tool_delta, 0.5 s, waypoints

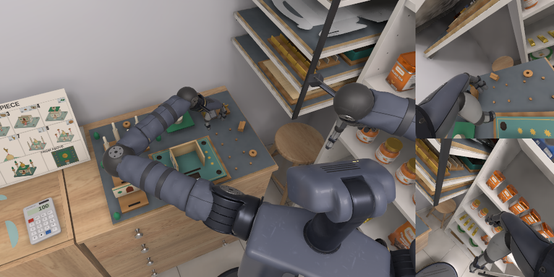R 367 633 513, 0 100 0, 79 0 62, 96, tips 15 -12 123, 21 106 124, 4 106 125, -13 107 122, -28 104 102. L 49 941 812, 9 100 -3, -70 4 -71, 53, tips 15 -13 125, 24 -81 126, 6 -81 126, -10 -40 66, -21 -39 59. Base. Camera 1077, 2 79 61, 100 -2 0

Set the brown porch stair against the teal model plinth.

R499500500 L532364572501509446501t500500500i500500500m500500500r500500500l500500499 B500500500
